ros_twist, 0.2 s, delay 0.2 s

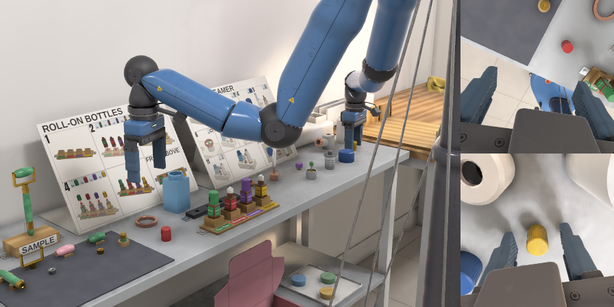R 309 -654 23, 0 0 -100, -19 -98 0, 54. L 522 309 207, 0 0 -100, 0 -100 0, 94. Base. Camera -252 1427 681, 43 -85 -31, -90 -45 -1

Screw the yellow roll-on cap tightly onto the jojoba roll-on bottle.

right_twist: {linear: {x: -0.001, y: 0.003, z: -0.002}, angular: {x: 0.00, y: 0.00, z: 0.00}}
right_gripper: {position: 0.014}
left_twist: {linear: {x: 0.000, y: 0.000, z: 0.000}, angular: {x: 0.00, y: 0.00, z: 0.00}}
left_gripper: {position: 0.094}
cmd_vel: {linear: {x: 0.000, y: 0.000}, angular: {z: 0.00}}
